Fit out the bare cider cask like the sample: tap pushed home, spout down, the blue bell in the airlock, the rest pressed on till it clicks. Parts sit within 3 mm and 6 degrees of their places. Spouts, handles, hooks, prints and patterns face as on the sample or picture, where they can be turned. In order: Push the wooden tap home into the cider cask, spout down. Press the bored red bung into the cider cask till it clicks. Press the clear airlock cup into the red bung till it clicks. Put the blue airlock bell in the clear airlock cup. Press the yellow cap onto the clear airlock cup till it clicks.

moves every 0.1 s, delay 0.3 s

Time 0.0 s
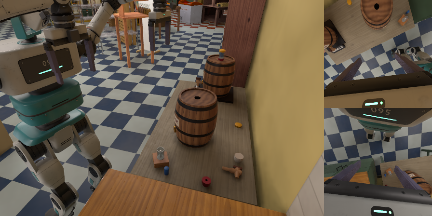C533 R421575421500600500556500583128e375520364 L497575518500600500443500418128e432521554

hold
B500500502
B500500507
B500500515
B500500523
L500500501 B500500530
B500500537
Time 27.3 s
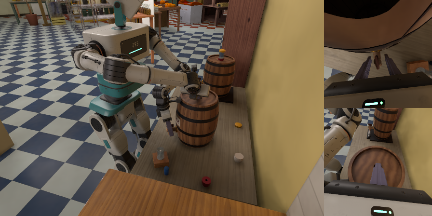C533 R549631478530568567593497462000e463562405 L512683471523597503514500401051e531617536

R499466487499504502540
R499476469498508504540
R498493453497511505532 L499499500
R498506446496512506500 L498494500
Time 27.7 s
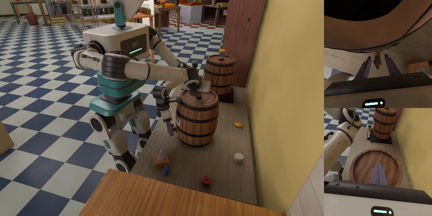C533 R549624478530568567592498461011e462557405 L512683471522597503514500401051e531617536

R499512446496514506500 L497487499
R499518448496515505500e487496493 L495475499e505489493
R499523449496515505500e489497495 L492464498500501500514e511476487
R499526450496516505500 L491459492498507500500e515463483
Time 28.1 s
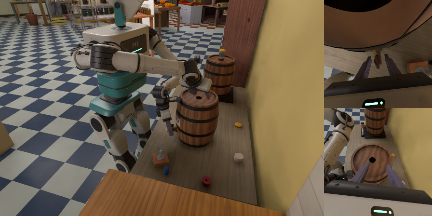C533 R548619460535573559585502448064e454551402 L511682471522597503514500401051e531617536

R499529451496517505500 L491462485497514499500e515456482
R499532453496517504500e494511493 L492474476495522498500e509465485
R499535456496516503500e494519492 L493488469494528497500e503480490
R500537458497516502500e497520494 L494497467493531495500e500489493
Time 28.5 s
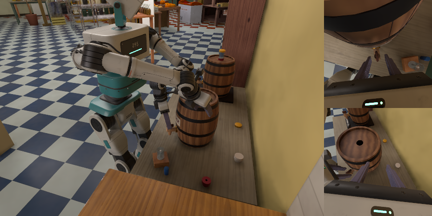C533 R548626440540578548573504432064e449550399 L509670470523597502512499401051e535607531

R501538460497516502500e499520495 L494499468493531493500e500494496
R501540462497515502500e502523497 L493500469493530491500e498499497
R501542465498514501500e505522499 L492501468492530490500e498498496
R501545468498513501500 L490503468492530489500e497495493
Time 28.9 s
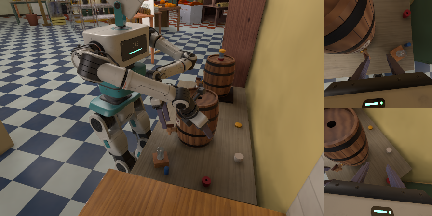C533 R547643418546583531551504414064e447557396 L505661457525595483471490405065e537596526

R502546471498512500500 L489504467493529487500
R503545475498510500500 L489508466493526487500
R503542480498509500500 L489511467494522487500
R503532488498506500500 L493513477496515491500
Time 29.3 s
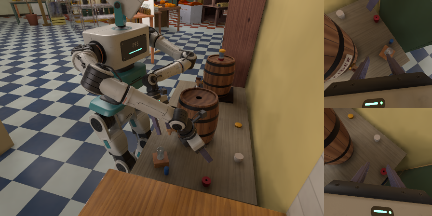C533 R548661402549585518531502405064e449567396 L501661443526588461430489429065e536595523

R503520494499504500500 L497512488497508495500
R502509498 L500507496
L500502499500501500500
hold
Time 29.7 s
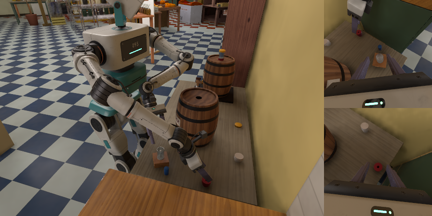C533 R549679394551585510519500402064e453579399 L497666430526580446410499456065e532595518

hold
hold
hold
L499500501
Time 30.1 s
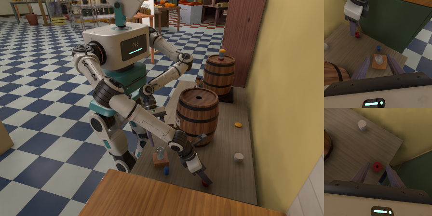C533 R549681393551585509517500401064e454581399 L497667429525579444409500459065e532596518

L498501501
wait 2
R501504500500501500500
R503509501
R504515501
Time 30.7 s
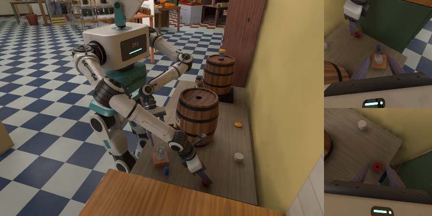C533 R549681393551585509517500402064e454581399 L497668429525579444409500459065e532596518

R505517501500500499500
R504516501
R503511501499501499500
R501506500
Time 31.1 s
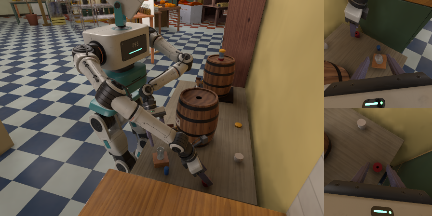C533 R550684393551586509517500401064e456584401 L497668429525579444409500459065e532596518

R501502500500500500500
hold
R500500500500500500460
R500499500500500500460
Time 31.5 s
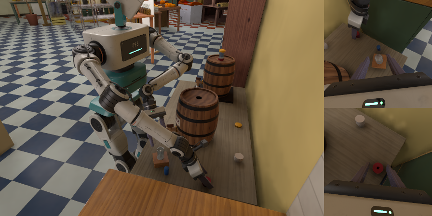C533 R552690394552585508516499401064e457588403 L497668429525579444409500459065e532596518

R500499500500500500460
R500500500
R499500500500500500460
R499500500500500500460
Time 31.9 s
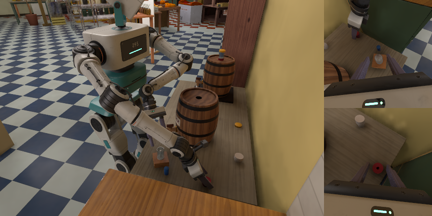C533 R552690394552585508516500401064e457589403 L497668429525579444409500459065e532596518

R500500500
hold
hold
hold
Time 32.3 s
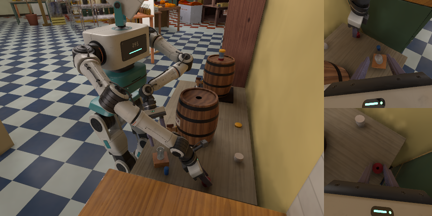C533 R552690394552585508516500401039e457589403 L497668429525579444409500459065e532596518

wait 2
R500493500
R500484500
R501470503500499500500
R500459507500498501500
R500452512500497501500e491462491
R500450517500497501500e488468491
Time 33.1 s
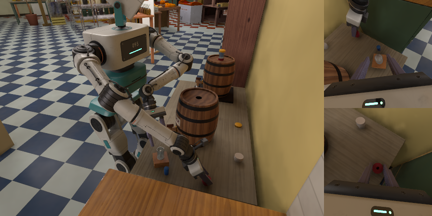C533 R552686394552585508516500401039e457586402 L497668429525579444409500459065e532596518

R501451521501497500500e488472493
R501452523501497500500e490472496
R500453526500496501500e493472499
R501453528500495501500e495471502 L500499500
